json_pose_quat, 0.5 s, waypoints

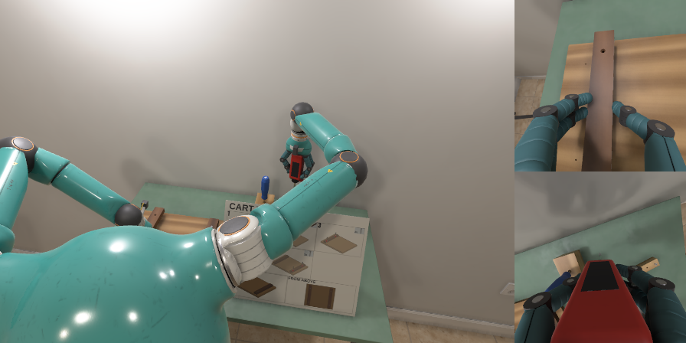R 491 -511 222, 2 -3 -100, -59 -81 1, 35, tips 0 -26 145, 12 26 146, -12 27 146. L 436 41 62, 53 1 -85, -33 -92 -21, 28, tips 0 24 145, 12 -19 147, -12 -24 146. Base. Camera -359 -167 886, 78 -18 -60, -20 -98 3
{"right": {"position": [0.491, -0.511, 0.222], "rotation": [0.012, 0.951, -0.308, 0.014], "gripper": 0.035, "thumb": [0.000, -0.026, 0.145], "index": [0.012, 0.026, 0.146], "middle": [-0.012, 0.027, 0.146]}, "left": {"position": [0.436, 0.041, 0.062], "rotation": [0.059, -0.942, 0.190, -0.270], "gripper": 0.028, "thumb": [0.000, 0.024, 0.145], "index": [0.012, -0.019, 0.147], "middle": [-0.012, -0.024, 0.146]}, "base": [0.000, 0.000, 0.000]}

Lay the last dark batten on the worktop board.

{"right": {"position": [0.491, -0.511, 0.221], "rotation": [0.013, 0.951, -0.308, 0.013], "gripper": 0.020, "thumb": [0.000, 0.008, 0.129], "index": [0.012, -0.002, 0.136], "middle": [-0.012, 0.000, 0.137]}, "left": {"position": [0.448, 0.077, 0.053], "rotation": [0.062, -0.941, 0.188, -0.276], "gripper": 0.014, "thumb": [0.000, 0.009, 0.140], "index": [0.012, -0.006, 0.142], "middle": [-0.012, -0.013, 0.143]}}
